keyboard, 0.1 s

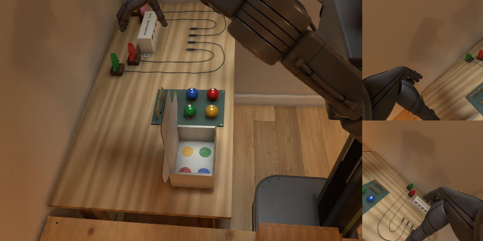R 85 526 1068, 0 100 0, -99 0 12, 81, tips 13 -10 103, 18 89 104, 3 90 105, -11 90 102, -24 88 86. L -138 490 702, 0 100 0, 99 0 -12, 81, tips 13 10 103, 18 -89 104, 3 -90 105, -11 -90 102, -24 -88 86. Base. Camera 983, -8 78 62, 100 10 0

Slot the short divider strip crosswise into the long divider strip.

L> f3 s3 e1 l1
